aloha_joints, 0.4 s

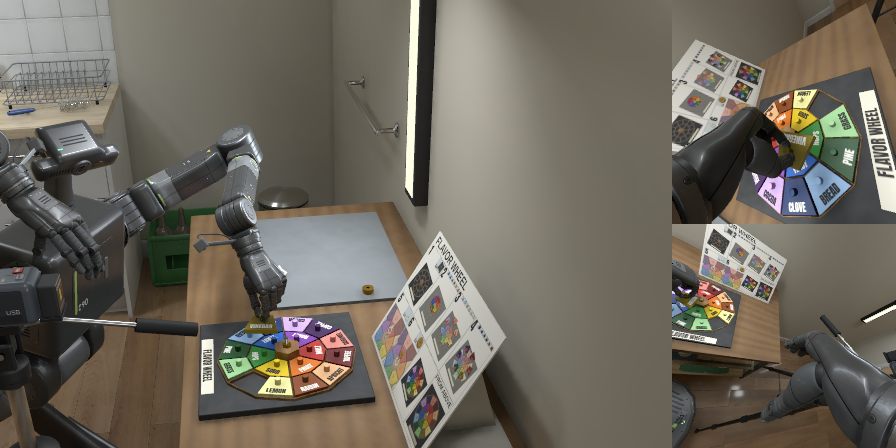R joints 165 64 -81 114 119 -115 58, 266 -275 394, -1 1 -100, 100 0 -1, 96, tips 15 -12 123, 21 106 124, 4 106 125, -13 107 122, -28 104 102. L joints 128 42 -110 120 80 -53 49, 466 77 107, 0 2 -100, -82 58 1, 2, tips 15 -33 124, 16 -56 125, 7 -45 62, -10 -43 56, -22 -42 51. Torso joints 185. Base. Camera 1021 -1233 997, -25 87 -43, 96 28 -1
[2.229, 0.729, -1.920, 2.101, 1.404, -0.929, 0.860, 0.02, 0.015, -0.033, 0.124, 0.016, -0.056, 0.125, 0.007, -0.045, 0.062, -0.010, -0.043, 0.056, -0.022, -0.042, 0.051, 2.877, 1.116, -1.408, 1.997, 2.071, -2.014, 1.018, 1.00, 0.015, -0.012, 0.123, 0.021, 0.106, 0.124, 0.004, 0.106, 0.125, -0.013, 0.107, 0.122, -0.028, 0.104, 0.102, 0.185, 0.000, 0.000, 0.000]

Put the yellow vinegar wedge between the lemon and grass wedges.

[2.047, 0.463, -1.804, 1.779, 1.709, -0.799, 0.194, 0.00, 0.016, -0.044, 0.121, 0.018, -0.046, 0.121, 0.007, -0.045, 0.062, -0.010, -0.043, 0.055, -0.022, -0.042, 0.051, 2.877, 1.115, -1.408, 1.996, 2.071, -2.014, 1.018, 1.00, 0.015, -0.012, 0.123, 0.021, 0.106, 0.124, 0.004, 0.106, 0.125, -0.013, 0.107, 0.122, -0.028, 0.104, 0.102, 0.184, 0.000, 0.000, 0.000]
